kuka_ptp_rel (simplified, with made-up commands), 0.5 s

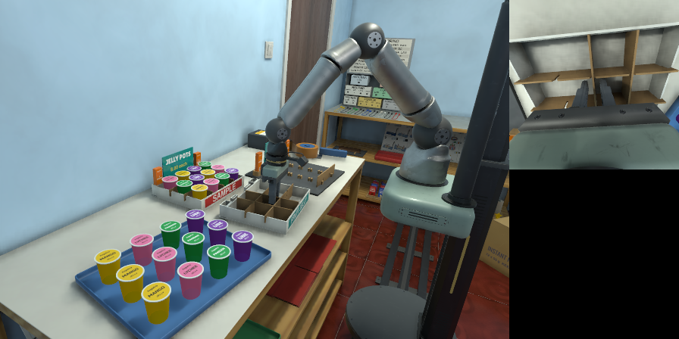R joints -34 40 6 103 -7 38 39, 444 328 803, 0 0 -100, -8 100 0, 22. Torso joints 468. Base. Camera 57 1209 1262, 44 -83 -35, -88 -48 4

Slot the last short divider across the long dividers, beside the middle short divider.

PTP_REL {A1 0.34, A2 -2.66, A3 0.36, A4 0.03, A5 0.43, A6 2.64, A7 -0.38}
